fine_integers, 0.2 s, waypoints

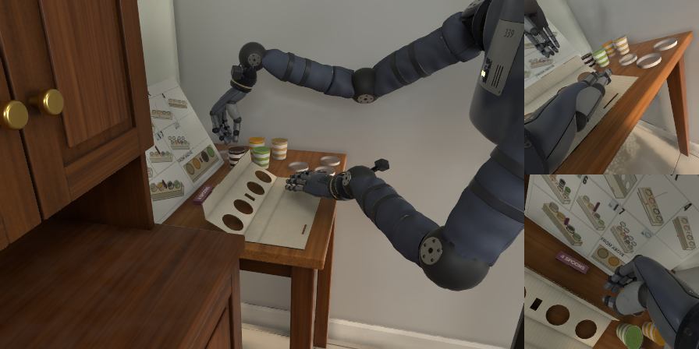R 665 -253 934, -22 10 -97, 97 -6 -22, 8, tips 15 35 124, 21 58 126, 4 58 125, -13 59 122, -28 61 109. L 412 -196 785, 9 -41 -91, -72 60 -34, 30, tips 56 -104 74, 27 -144 96, 4 -153 102, -17 -145 98, -40 -123 85. Base. Camera 393 803 1302, 16 -90 -40, -99 -17 -1
66480,-25300,93449,-21290,-19887,1333,806,1526,3530,12425,2104,5833,12578,402,5837,12514,-1290,5899,12194,-2782,6066,10934,41229,-19620,78506,11972,-27370,6460,2991,5551,-10360,7449,2708,-14376,9638,408,-15324,10206,-1749,-14475,9750,-3999,-12332,8502,0,0,0

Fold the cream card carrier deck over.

66509,-25328,93421,-21289,-19887,1334,771,1540,3560,12439,2106,5826,12578,399,5870,12571,-1294,5907,12193,-2783,6148,10918,40916,-18611,76191,11486,-27494,6406,2987,5551,-10357,7451,2709,-14370,9644,413,-15337,10191,-1767,-14445,9749,-3999,-12344,8501,11,0,5
